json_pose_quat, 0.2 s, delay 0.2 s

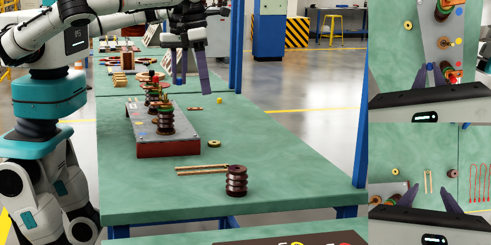R 605 -231 244, 18 -3 -98, 15 -99 6, 74. L 468 115 190, -1 1 -100, -93 -36 0, 21. Base. Camera 761 -1531 532, -16 95 -28, 99 17 0
{"right": {"position": [0.605, -0.231, 0.244], "rotation": [0.022, 0.993, 0.077, 0.089], "gripper": 0.074}, "left": {"position": [0.468, 0.115, 0.190], "rotation": [0.003, -0.824, 0.567, 0.005], "gripper": 0.021}, "base": [0.000, 0.000, 0.000]}

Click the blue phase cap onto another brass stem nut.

{"right": {"position": [0.670, -0.322, 0.199], "rotation": [0.020, 0.992, -0.010, 0.121]}, "left": {"position": [0.463, 0.016, 0.209], "rotation": [0.000, -0.885, 0.465, 0.000], "gripper": 0.000}}
